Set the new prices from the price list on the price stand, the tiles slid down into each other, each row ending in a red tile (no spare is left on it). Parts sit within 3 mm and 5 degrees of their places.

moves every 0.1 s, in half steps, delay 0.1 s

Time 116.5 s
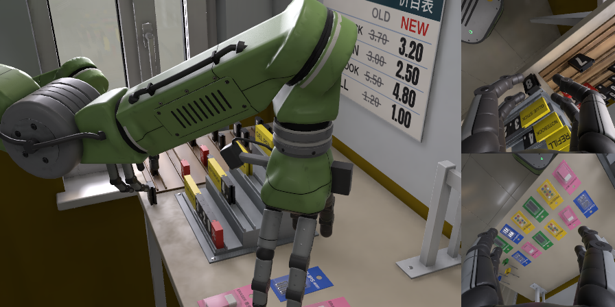C528 R516595362500600500538500592126t518426647i518574647m482574647r482426647e447559381 L448632478529593524526468591045t519530647i518469646m482470647r482531647e355591471

L502494504508526520500
L502494504507528522500
L504496505507528522500
L504496505507526522500
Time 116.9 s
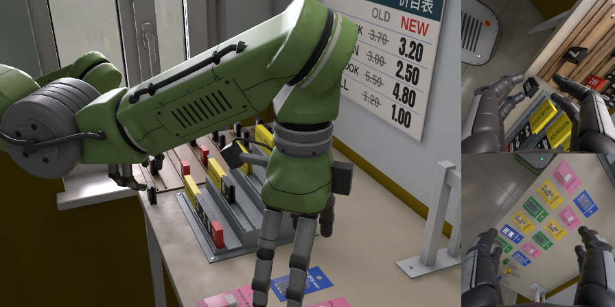C528 R516595362500600500538500592126t518426647i518574647m482574647r482426647e447559381 L449631479518595526552469579045t519530647i518469646m482470647r482531647e364591470

L502496504506526520500
L504496505505528522500
L504496505505528522500e535498497
L504496505503528521500
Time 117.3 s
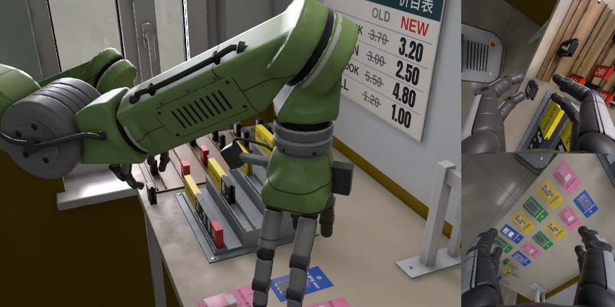C528 R516595362500600500538500592126t518426647i518574647m482574647r482426647e447559381 L450631480508596527572476565045t519530647i518469646m482470647r482531647e371590469

L504496505501528520500
L504496505501528520500
L505496503501526520500
L503498502501524520500
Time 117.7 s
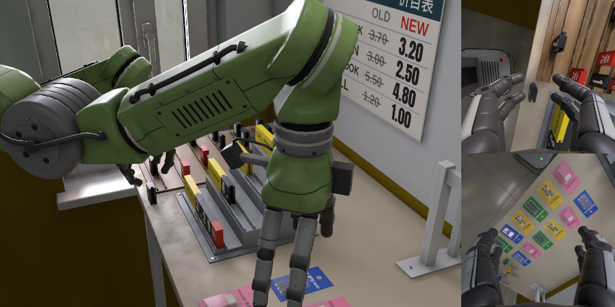C528 R516595362500600500538500592126t518426647i518574647m482574647r482426647e447559381 L451630481499596528587487548045t519530647i518469646m482470647r482531647e378588469

L503498502501522517500
L502498501499516512500
L499500502500510507500
L497504501499506504500
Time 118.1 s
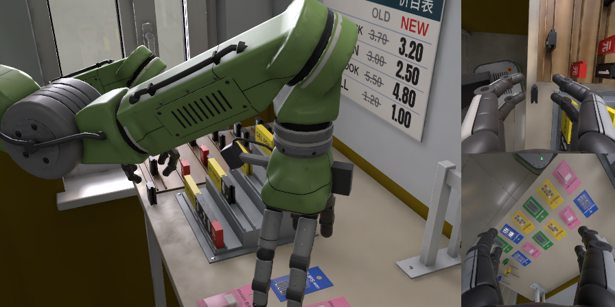C528 R516595362500600500538500592126t518426647i518574647m482574647r482426647e447559381 L452630481491595528593498536045t519530647i518469646m482470647r482531647e382586469

L500506500
L499506502
L497504501500500500500
hold
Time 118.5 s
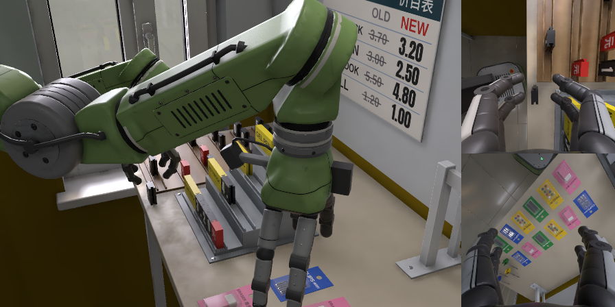C528 R516595362500600500538500592126t518426647i518574647m482574647r482426647e447559381 L452631482491595529594499534045t519530647i518469646m482470647r482531647e382586469

hold
hold
hold
L491514499498496499500t500494500i500505500m500506500r500494500
L488528497497492501500t500489500i500511500m500511500r500489500
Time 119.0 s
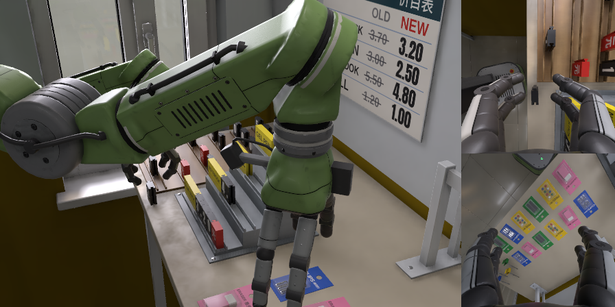C528 R516595362500600500538500592126t518426647i518574647m482574647r482426647e447559381 L451633481490595528594499535043t519529647i518470646m482471647r482530647e382587469

L489528498t500495499i500506499m500507498r500493499
L496522499t500485495i500522493m500522492r500478493
L498512499t500497500i500503500m500503500r500497500
Lt500494499i500508499m500508499r500492498
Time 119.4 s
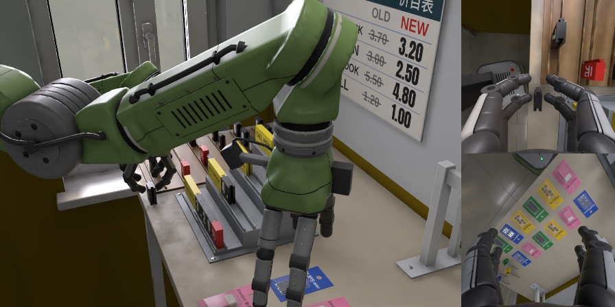C528 R516595362500600500538500592126t518426647i518574647m482574647r482426647e447559381 L450638481489596527593500537012t519515644i518487643m482486643r482514644e381588469

Lt500487495i500517493m500519492r500481492
Lt500503501i500496502m500495502r500504502
Li500490504m500492503r500507503
Lm500507500r500493501
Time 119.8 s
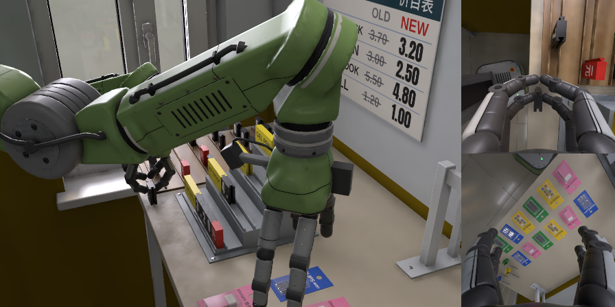C528 R516595362500600500538500592126t518426647i518574647m482574647r482426647e447559381 L450638481489596527593500537007t519513644i518490644m482486645r482515645e381588469

Lm500516494r500484494
L497500501m500516493r500483493
Lm500516492r500483492
hold
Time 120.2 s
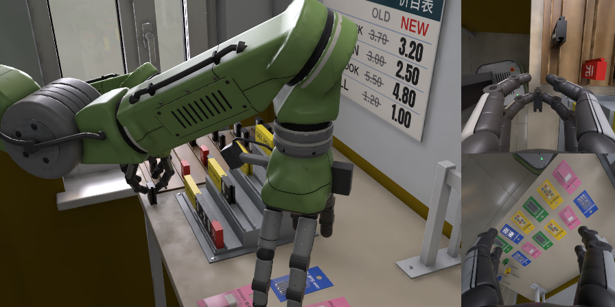C528 R516595362500600500538500592126t518426647i518574647m482574647r482426647e447559381 L450638481489596527593500537022t519519646i518481647m482488645r482512646e381588469

hold
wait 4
L497492501
L497482501
L505460496
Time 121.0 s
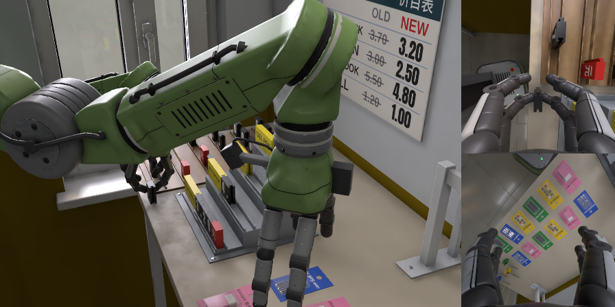C528 R516595362500600500538500592126t518426647i518574647m482574647r482426647e447559381 L450636481489596527593500537022t519519646i518481647m482488645r482512646e381588469

L515440491
L537430477
L559426465500502500500
L576432457
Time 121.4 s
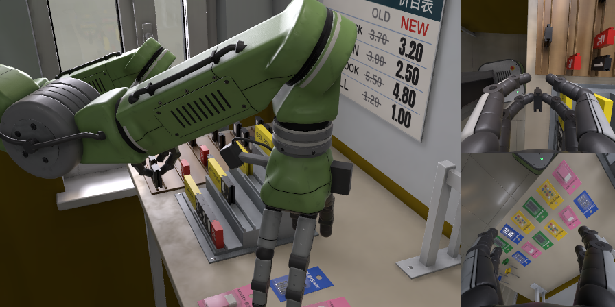C528 R516594362500600500538500592126t518426647i518574647m482574647r482426647e447559381 L459622476490596527593500536022t519519646i518481647m482488645r482512646e391580467

L581446453
L587460452
L591472450
L592486448499502497500
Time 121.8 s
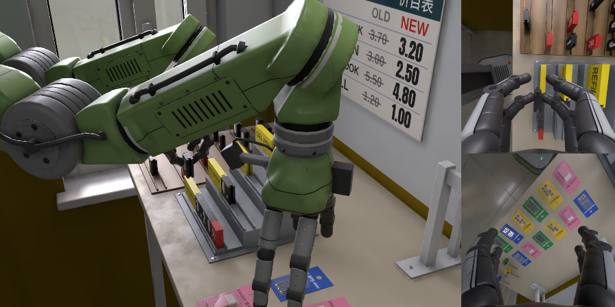C528 R516595362500600500538500592126t518426647i518574647m482574647r482426647e447559381 L478613465489595528593501536022t519519646i518481647m482488645r482512646e411570462

L590496451499502497500
L571502461
L550506471
L525508483
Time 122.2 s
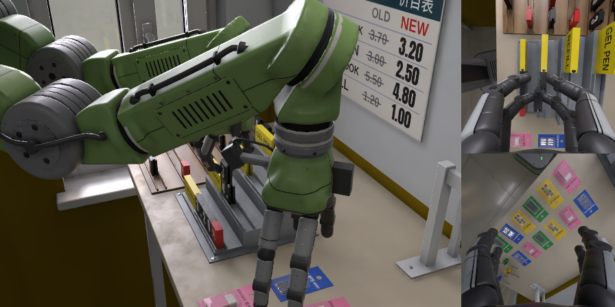C528 R517595362500600500538500592126t518426647i518574647m482574647r482426647e446559381 L495613456488595528593501536022t519519646i518481647m482488645r482512646e427564456

L508506496
L499504502
hold
hold
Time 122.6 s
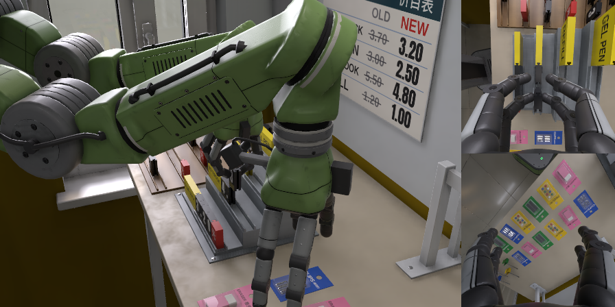C528 R516594362500600500538500592126t518426647i518574647m482574647r482426647e446559381 L496614456490596528593500536022t519519646i518481647m482488645r482512646e428564456

hold
hold
hold
hold
hold
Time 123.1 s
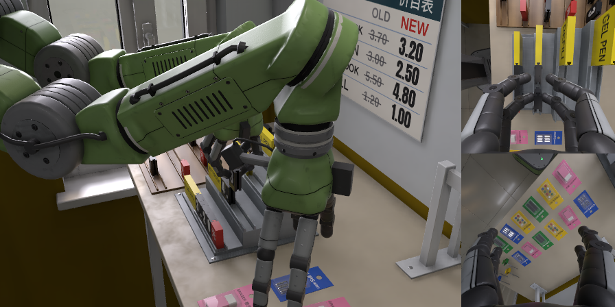C528 R516595362500600500538500592126t518426647i518574647m482574647r482426647e446559381 L496614456490596527593500535022t519519646i518481647m482488645r482512646e428564456

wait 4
L495498504500502500500
L494502506
L493506507501504498500
L494506506
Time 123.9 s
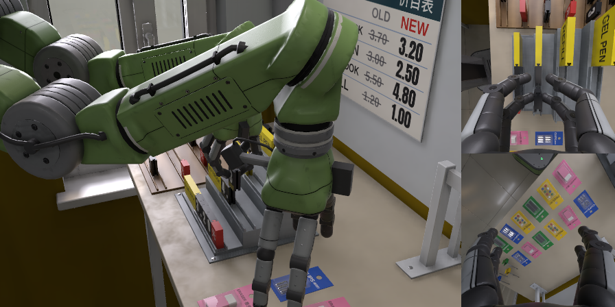C528 R516595362500600500538500592126t518426647i518574647m482574647r482426647e446559381 L496615456490596528594500534022t519519646i518481647m482488645r482512646e427565456

L495506504
L496506502
L497504501
L497504501
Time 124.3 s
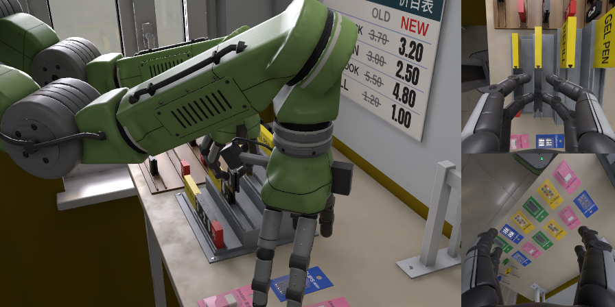C528 R516595362500600500538500592126t518426647i518574647m482574647r482426647e446559381 L495617457491596528594499533022t519519646i518481647m482488645r482512646e426566456

L496504502
L496504502
L497508501
L497510501
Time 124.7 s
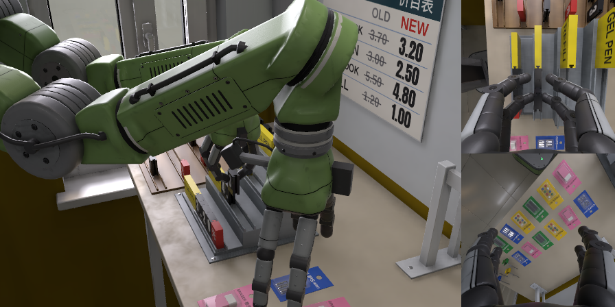C528 R516595362500600500538500592126t518426647i518574647m482574647r482426647e446559381 L495618457491595528594499533022t519519646i518481647m482488645r482512646e426566456

L497510501
L497508501
L497508501
L496510499
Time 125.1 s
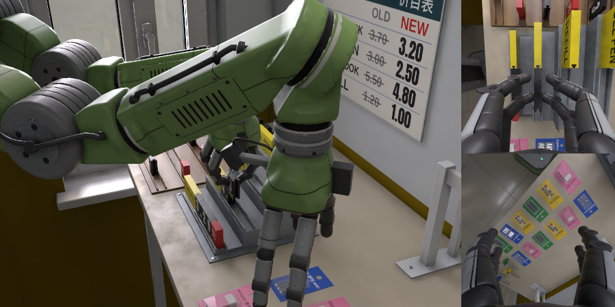C528 R516595362500600500538500592126t518426647i518574647m482574647r482426647e446559381 L495620457491595528594499533022t519519646i518481647m482488645r482512646e426567457

L497510501
L497510501
L497510501
L496510502
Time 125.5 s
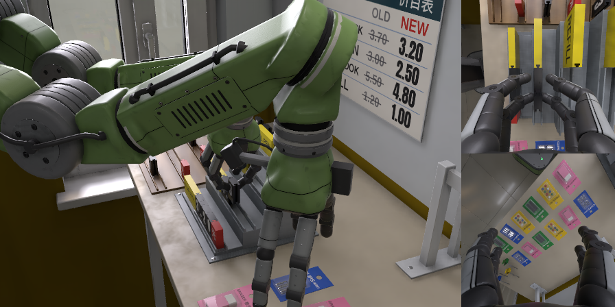C528 R516595362500600500538500592126t518426647i518574647m482574647r482426647e446559381 L496623457491595528594499533022t519519646i518481647m482488645r482512646e426567456

L496508499
L497508501
L497510501
L497510501
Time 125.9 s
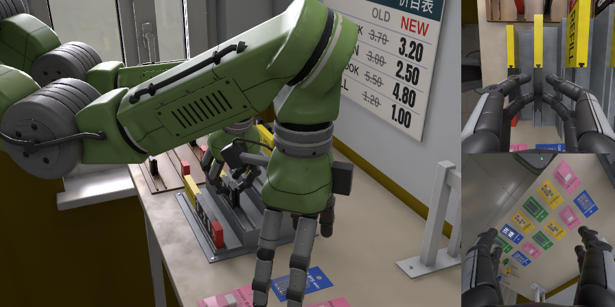C528 R516595362500600500538500592126t518426647i518574647m482574647r482426647e446559381 L495625457491595528594499533022t519519646i518481647m482488645r482512646e426568456

L497508501
L497504501
hold
hold
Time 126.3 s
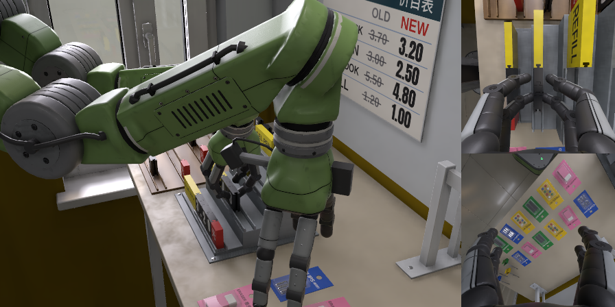C528 R516595362500600500538500592126t518426647i518574647m482574647r482426647e446559381 L495627457491595528594499533022t519519646i518481647m482488645r482512646e426568457

Lm500513494r500486494
Lm500506498r500494498
L497494501m500499500r500501500
L496484502t500501500i500499500
L495460504t500503500i500497500m500499500r500501500
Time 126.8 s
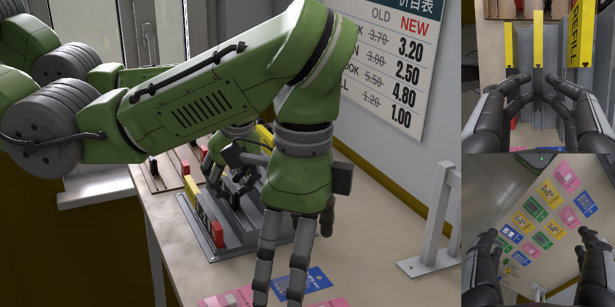C528 R516595362500600500538500592126t518426647i518574647m482574647r482426647e446559381 L495626457491596528594499533023t519519646i518481647m482486645r482514646e425568457

L494438508t500503500i500496500m500498500r500502500
L487430530i500498500
L478432555t500499500
L471450579t500499500m500495500r500506500
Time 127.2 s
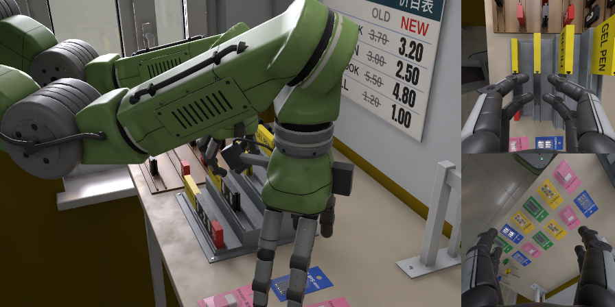C528 R516595362500600500538500592126t518426647i518574647m482574647r482426647e446559381 L493612463492596528594498533028t519522646i518478647m482484645r482516646e424567460

L469470594t500500501m500494501
L468488603501498503500t500501500
L467500605
L468508603
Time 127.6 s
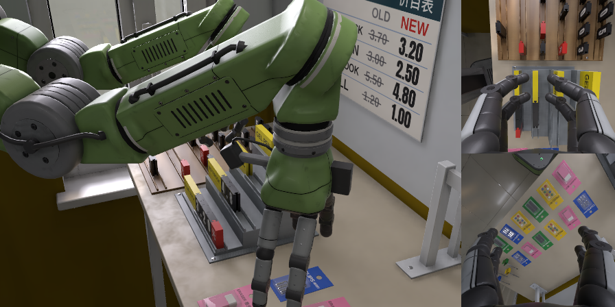C528 R516595362500600500538500592126t518426647i518574647m482574647r482426647e446559381 L487609485491596527594499534028t519522646i518478647m482479646r482521646e418568469

L469514602m500499500r500501500
L469520602
L469522602
L471522603500498500500
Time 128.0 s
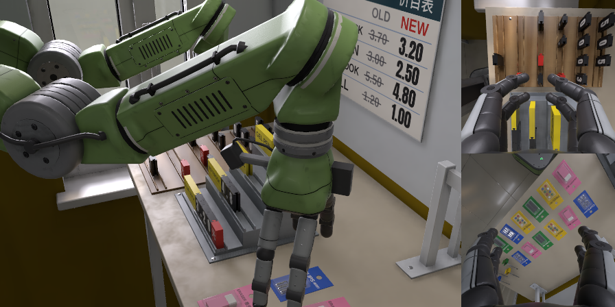C528 R516595362500600500538500592126t518426647i518574647m482574647r482426647e446559381 L481613507490596527594500534028t519522646i518478647m482478646r482522646e413572477

L471522603
L470522600
L469524597
L469524597
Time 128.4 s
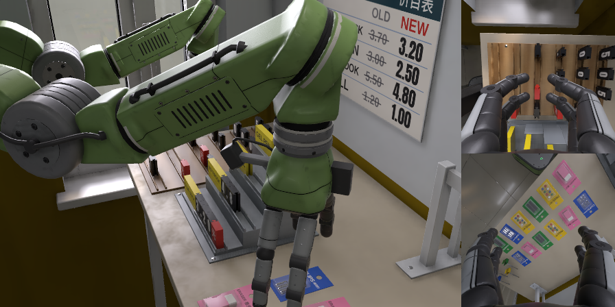C528 R516595362500600500538500592126t518426647i518574647m482574647r482426647e446559381 L475618529490596527594500535028t519522646i518478647m482478646r482522646e411575486

L472524594
L478522574
L483518551
L490512527
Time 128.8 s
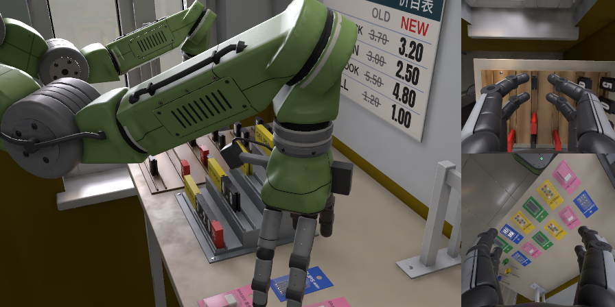C528 R516594362500600500538500592126t518426647i518574647m482574647r482426647e446559381 L471623545490596527594500535028t519522646i518478647m482478646r482522646e410575492

L495506511
hold
hold
L497498501500498500500
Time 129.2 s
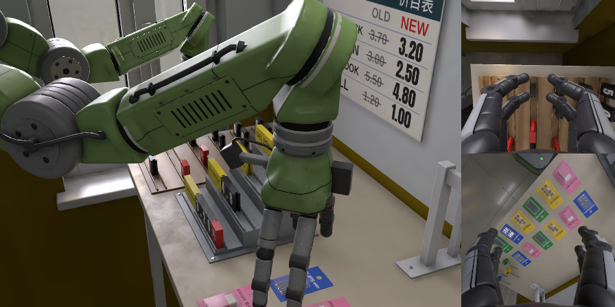C528 R516595362500600500538500592126t518426647i518574647m482574647r482426647e446559381 L470624547490596527594500535028t519522646i518478647m482478646r482522646e409575493

hold
Le498488499
hold
hold
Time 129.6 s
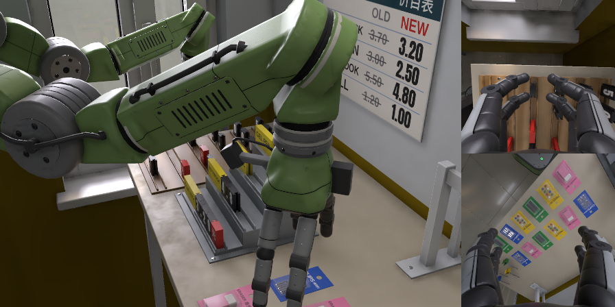C528 R516595362500600500538500592126t518426647i518574647m482574647r482426647e446559381 L470624547490596527593500535028t519522646i518478647m482478646r482522646e410574493

B501500500
B507497500
B518493500
B530488500
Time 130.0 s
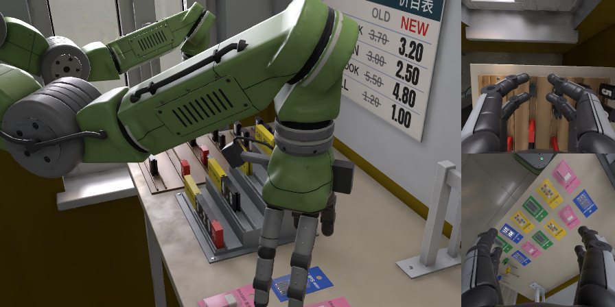C528 R518594362501600500538500592126t518426647i518574647m482574647r482426647e450559382 L473624547490596527594499535028t519522646i518478647m482478646r482522646e413574494

L509504501 B539485499
B543484499
B542485500
B536487500
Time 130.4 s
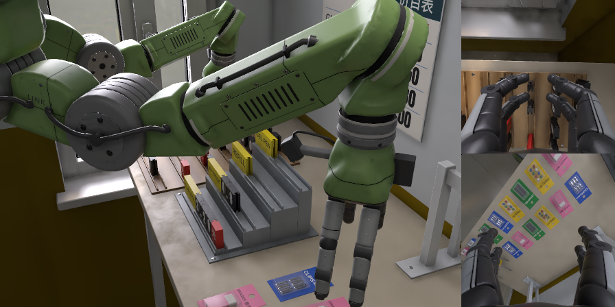C528 R536595366500600500538500592126t518426647i518574647m482574647r482426647e464559384 L491625551490596527594500535028t519522646i518478647m482478646r482522646e427574497

B526490500
B513495500
hold
hold
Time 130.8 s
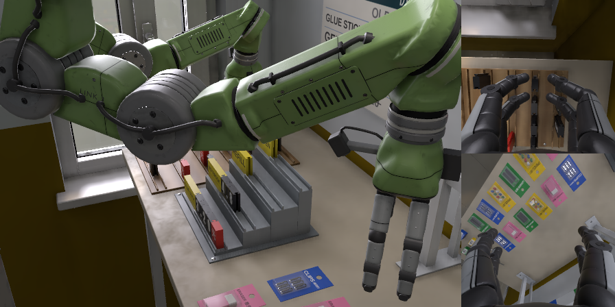C528 R546595368500600500538500592126t518426647i518574647m482574647r482426647e475559387 L500624553490596527594500535028t519522646i518478647m482478646r482522646e438574499

hold
hold
hold
hold
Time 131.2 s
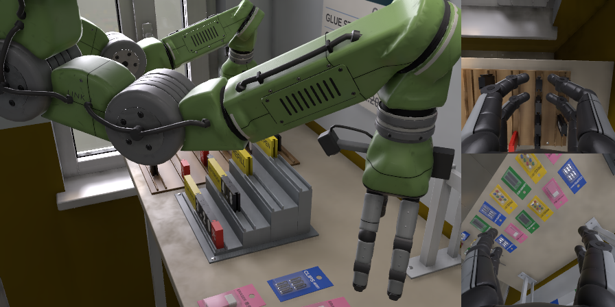C528 R544594368500600500538500592126t518426647i518574647m482574647r482426647e475559387 L499624553490596527594500535028t519522646i518478647m482478646r482522646e439574500

hold
hold
hold
hold
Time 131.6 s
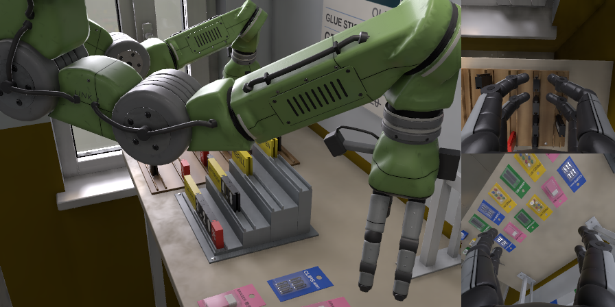C528 R545595368500600500538500592126t518426647i518574647m482574647r482426647e476559387 L500624553490596527594500535028t519522646i518478647m482478646r482522646e439574500

hold
hold
hold
hold
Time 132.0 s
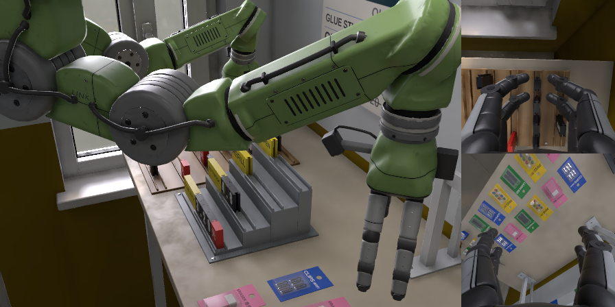C528 R545595368500600500538500592126t518426647i518574647m482574647r482426647e476559387 L500624553490596527594500535028t519522646i518478647m482478646r482522646e439574500

hold
L495502504
L493508507
L489520517
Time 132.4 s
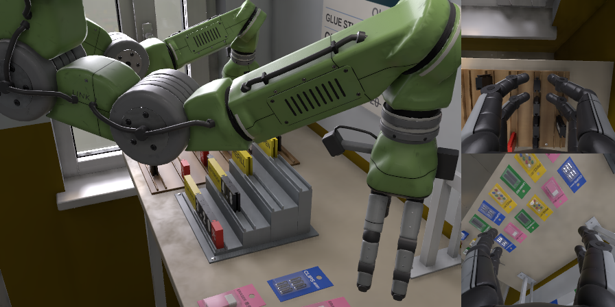C528 R545594368500600500538500592126t518426647i518574647m482574647r482426647e476559387 L500625554490596527594500535028t519522646i518478647m482478646r482522646e439574500

L487528523
L490520519
L493508510501500498500
L495502504
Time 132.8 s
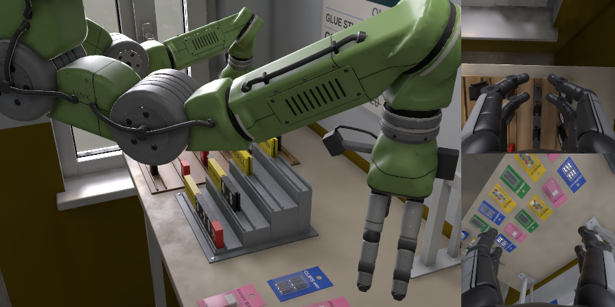C528 R545595369500600500538500592126t518426647i518574647m482574647r482426647e476559387 L498629558490596527594500535028t519522646i518478647m482478646r482522646e438575501

hold
hold
hold
hold
hold
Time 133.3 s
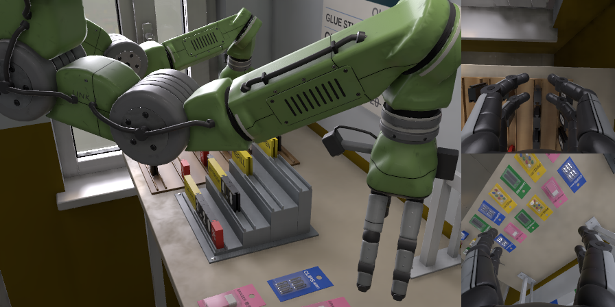C528 R545595368500600500538500592126t518426647i518574647m482574647r482426647e476559387 L498630558490596527594500535028t519522646i518478647m482478646r482522646e438575501

hold
L498500499
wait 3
L497514501i500501500m500501500
L496528499t500492498i500513496m500512497r500489497
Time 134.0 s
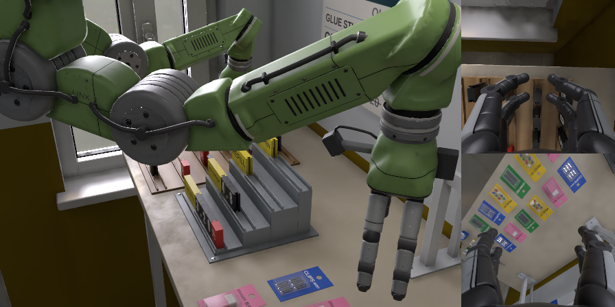C528 R545594368500600500538500592126t518426647i518574647m482574647r482426647e476559387 L498630558490596527594499535028t519522646i518478647m482478646r482522646e438575501

L497528498t500498500i500502500m500502500r500499500
L498520499500500500500t500494499i500509498m500508498r500492498
L498512499t500502502i500496502m500496502r500503502
Lt500502501m500497501
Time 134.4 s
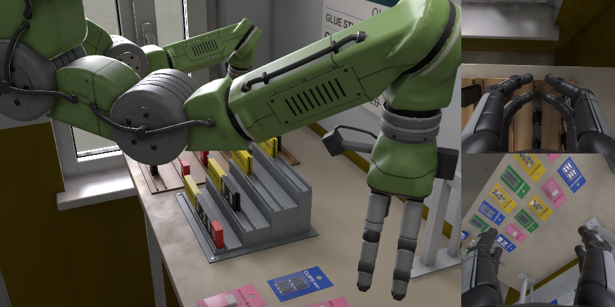C528 R545594368500600500538500592126t518426647i518574647m482574647r482426647e476559387 L498636558490596527593500536015t519517646i518485645m482485645r482516645e438576501

hold
hold
Li500499500m500509500r500491500
L497498501m500516494r500484494
Lm500516494r500483494
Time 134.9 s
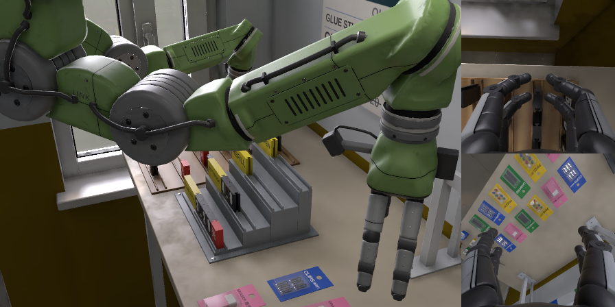C528 R545594368500600500538500592126t518426647i518574647m482574647r482426647e476559387 L498636558490596527593500535023t519520647i518481647m482485646r482515647e438576501

Lm500516493r500484493
Lm500516493r500484493
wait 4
L497492501
L497482498
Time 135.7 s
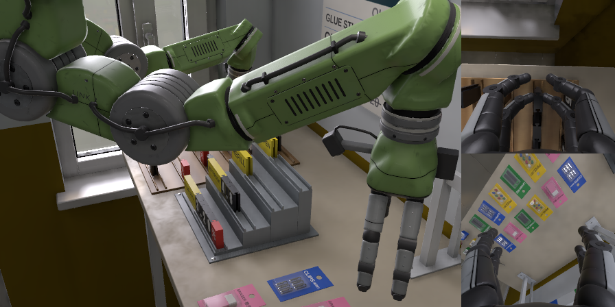C528 R545595368500600500538500592126t518426647i518574647m482574647r482426647e476559387 L498636558490596527594500535023t519520647i518481647m482488645r482513646e438576501

L498458492
L498434482
L497422457
L496422433
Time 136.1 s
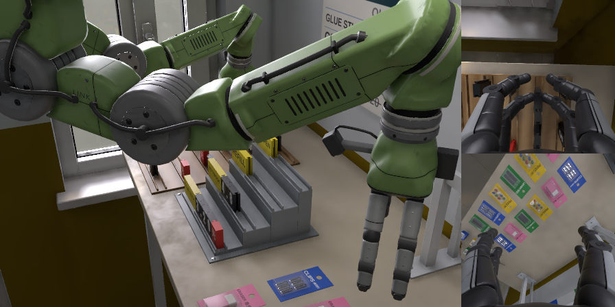C528 R545594369500600500538500592126t518426647i518574647m482574647r482426647e476559387 L498623553491596528594499535023t519520647i518480647m482488645r482513646e437575499

L496426416
L496434408
L497444402
L498452401
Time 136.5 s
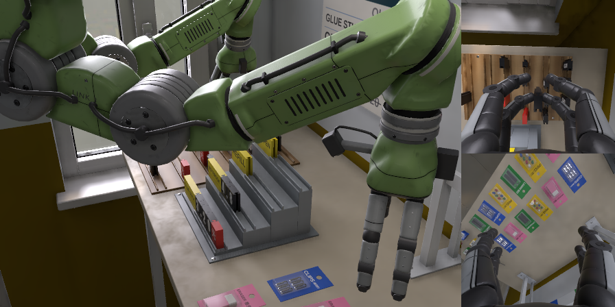C528 R545595368500600500538500592126t518426647i518574647m482574647r482426647e476559387 L497609534491596528594499535023t519520647i518480647m482488645r482513646e434573491

L499462396
L498470394
L499482389
L500492387
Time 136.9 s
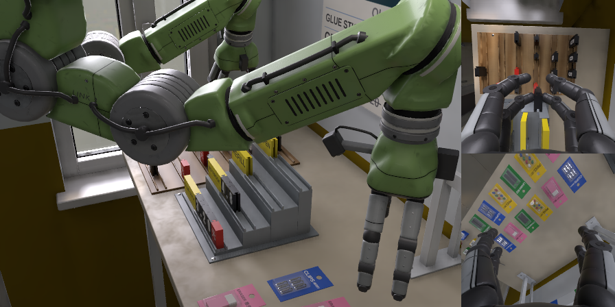C528 R545595368500600500538500592126t518426647i518574647m482574647r482426647e476559387 L497602514491596528594499535023t519520647i518480647m482488645r482513646e432570484

L500504387
L500512390
L500518390
L500520390
